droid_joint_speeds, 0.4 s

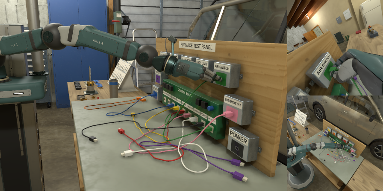R joints -55 70 36 3 80, 557 758 254, -6 94 -35, 100 4 -7, 1, tips 13 39 122, 15 65 126, 7 45 63. Torso joints 658. Base. Camera 1255 282 395, -92 30 -24, 31 95 0

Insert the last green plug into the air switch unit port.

[0.02, -0.05, 0.11, -0.06, 0.00, 1.00, 0.000, 0.000, 0.000, 0.000, 0.000, 0.000, 0.000, 0.000, 0.000, 0.000, 0.000, 0.000, 0.000]
